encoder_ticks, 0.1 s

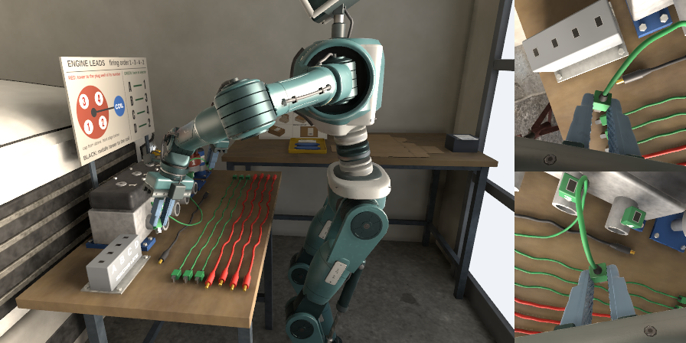R joints 64 24 -80 109 46 -102 43, 444 -78 168, 32 -16 -93, 52 -79 31, 17. L joints 82 61 -105 110 56 -66 24, 473 314 136, 33 14 -93, -53 -79 -31, 17. Torso joints 447. Base. Camera 117 1041 512, 13 -94 -31, -99 -13 -2
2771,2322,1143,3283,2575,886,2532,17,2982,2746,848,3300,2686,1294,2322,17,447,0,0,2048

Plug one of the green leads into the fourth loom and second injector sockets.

2768,2256,1143,3268,2523,891,2643,0,2964,2769,866,3319,2644,1344,2416,1,448,0,0,2048
